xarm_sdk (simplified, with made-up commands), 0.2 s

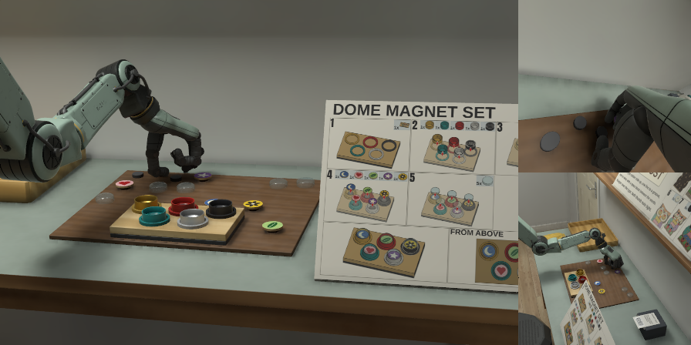R 753 -83 20, 0 0 -100, 74 -67 0, 17, tips 22 31 129, 23 81 131, 8 52 90, -13 49 80. Base. Camera -882 -771 622, 90 28 -32, 28 -96 -3
arm.set_servo_cartesian([753.0, -83.3, 20.5, -179.9, 0.1, 48.0])
arm.set_gripper_position(125)
arm.move_thumb(22.0, 30.8, 128.6)
arm.move_index(22.9, 81.1, 130.9)
arm.move_middle(7.6, 52.4, 89.7)
arm.move_ring(-13.3, 48.5, 79.8)
base.move(0.0, 0.0, 0.0)

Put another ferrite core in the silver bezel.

arm.set_servo_cartesian([753.0, -83.3, 11.3, -179.8, 0.2, 48.0])
arm.set_gripper_position(113)
arm.move_thumb(22.0, 32.8, 128.6)
arm.move_index(22.9, 79.1, 130.9)
arm.move_middle(7.4, 52.4, 89.2)
arm.move_ring(-13.3, 48.8, 80.2)
